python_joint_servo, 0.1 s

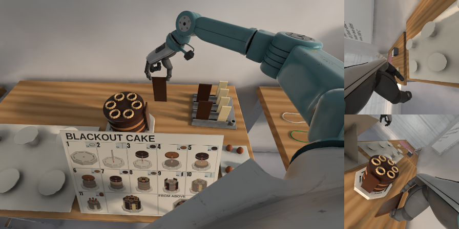R joints 72 46 -71 72 98 -59 -39, 567 -255 1056, 0 0 -100, 56 83 0, 33, tips 15 13 124, 15 78 125, 6 44 63. L joints 55 59 -63 111 25 -94 50, 472 409 1052, -14 48 -87, -97 -26 1, 21, tips 15 -22 124, 16 -72 126, 6 -43 74. Torso joints 435. Base. Head -31 52. Camera 97 -38 1485, 53 -31 -79, -51 -86 0
right.servo_j([1.254, 0.797, -1.235, 1.250, 1.704, -1.026, -0.682])
right.gripper.move(0.033)
right.move_thumb(0.015, 0.013, 0.124)
right.move_index(0.015, 0.078, 0.125)
right.move_middle(0.006, 0.044, 0.063)
left.servo_j([0.959, 1.032, -1.103, 1.931, 0.432, -1.648, 0.869])
left.gripper.move(0.021)
left.move_thumb(0.015, -0.022, 0.124)
left.move_index(0.016, -0.072, 0.126)
left.move_middle(0.006, -0.043, 0.074)
torso.move(0.435)
base.move(0.000, 0.000, 0.000)
head.move(-0.533, 0.909)

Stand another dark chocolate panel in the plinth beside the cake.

right.servo_j([1.302, 0.638, -1.240, 1.108, 1.675, -1.038, -0.681])
right.gripper.move(0.018)
right.move_thumb(0.016, 0.030, 0.122)
right.move_index(0.017, 0.062, 0.122)
left.servo_j([0.959, 1.034, -1.102, 1.932, 0.433, -1.648, 0.869])
left.move_index(0.016, -0.071, 0.126)
left.move_middle(0.006, -0.044, 0.074)
